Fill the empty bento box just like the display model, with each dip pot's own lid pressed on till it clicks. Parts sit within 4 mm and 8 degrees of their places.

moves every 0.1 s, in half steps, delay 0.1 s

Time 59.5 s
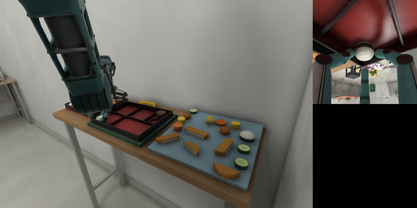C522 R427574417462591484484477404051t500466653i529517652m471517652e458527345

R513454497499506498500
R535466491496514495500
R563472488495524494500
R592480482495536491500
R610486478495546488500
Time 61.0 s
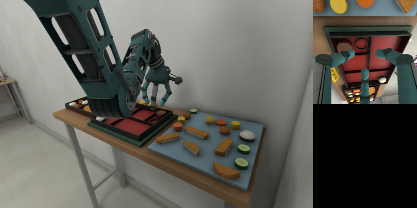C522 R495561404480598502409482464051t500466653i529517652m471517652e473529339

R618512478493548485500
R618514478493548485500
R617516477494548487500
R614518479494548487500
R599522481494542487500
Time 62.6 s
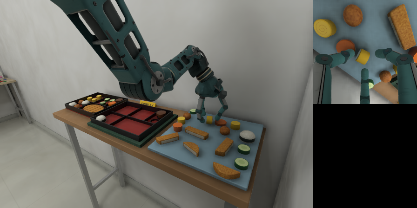C522 R544575395500600500405500532051t500466653i529517652m471517652e489522347

R485494504t500503500i499499501m502499500
R484490506t500502499i499499500m502499499
R481488506t500505499i495497499m505497499
R481488506t500501500i499499500m501500500
R480492507t500503499i496498499m504498499
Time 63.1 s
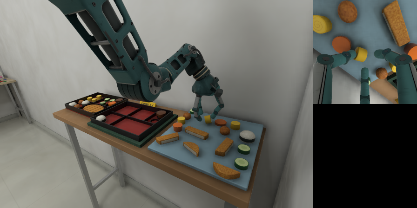C522 R541573396500600500405500532043t500470652i527515652m474515652e488523347

R480494507t500498501i501501501m498501501
R478498508
R480498507
R484492506t500499500
R490482503
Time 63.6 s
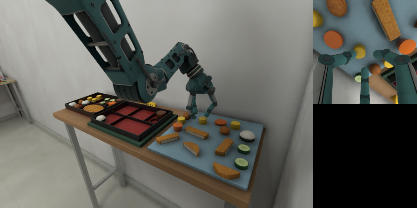C522 R535572398500600500405500532043t500470653i526515652m474515652e485523347

R498468501
R504458499
R506468498
hold
R500500500
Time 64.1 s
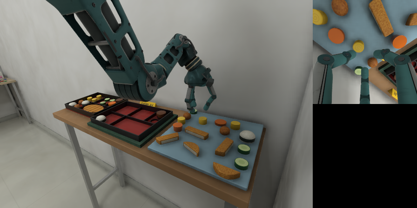C522 R535565398500600500405500532043t500470652i526515653m474515652e486523348

hold
Rt500503500i497499500m502499500
R502498499500498500500t500503499i496498499m503498499
R504498499503494500500t500505499i494496498m506497498
R512502495507482502500t500501500i499499500m501500500
R516508491511472504500t500503499i496498499m504498499
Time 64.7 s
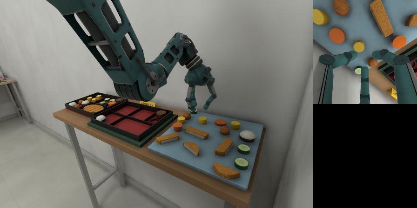C522 R535564398500600501405500530036t500473652i522513652m477513652e486523348

R521516490511466504500t500499501i502501501m499501501
R521522490511468504500
R515524493508476504500
R507522496504488502500
R503514500502496499500
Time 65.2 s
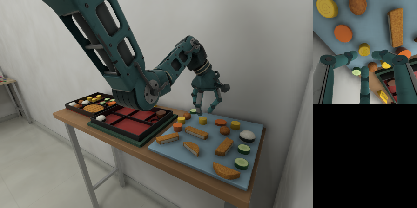C522 R540569396495600509400495505036t500473653i523513652m477513652e486526341

R500506500502498499500
hold
hold
R500518500
R500536500
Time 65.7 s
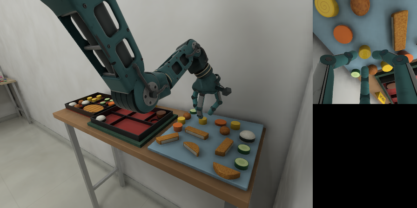C522 R540570396495599509400495503037t500473653i523513652m477513652e486526340

R500540500
R500526500
R500512500
R500504500
hold
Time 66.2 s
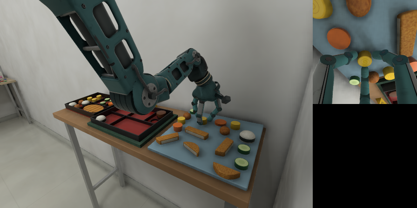C522 R540578396495599509400495503037t500473653i523513652m477513652e485527339

hold
Rt500503500i498499500m502499500
Rt500506500i496498500m504498500
hold
Rt500505500i496498500m504498500
Rt500501500i499500500m501500500
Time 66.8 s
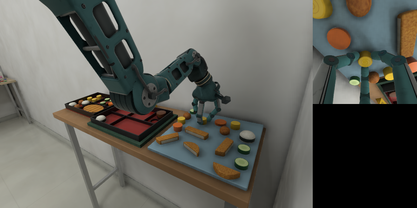C522 R540578396495599510400495503029t500478653i520512653m480512653e485527339

Rt500504498i495497498m505497498
Rt500505497i494497497
Rt500506497i493496497m506496497
hold
Rt500505499
hold
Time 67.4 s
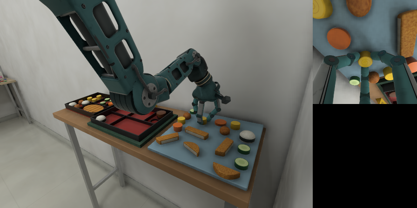C522 R540578396495599509400495503027t500479652i520511652m481511652e485527339

R500496500
R500470500
R498446501
R495442504
R487454506
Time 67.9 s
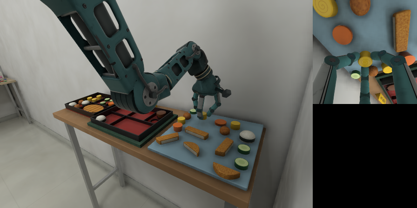C522 R540570396496599510400495503027t500479653i520511652m481511652e485526340

R469464519
R446470535
R421478552
R403484562
R393490565
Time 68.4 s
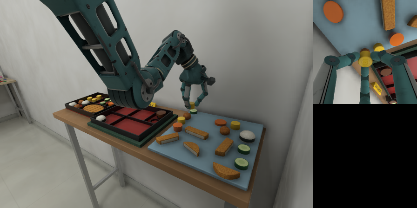C522 R527562404496599510400495503027t500479653i520511652m481511652e483526344

R393494565
R394496567
R394498567
R394502567
R394504567
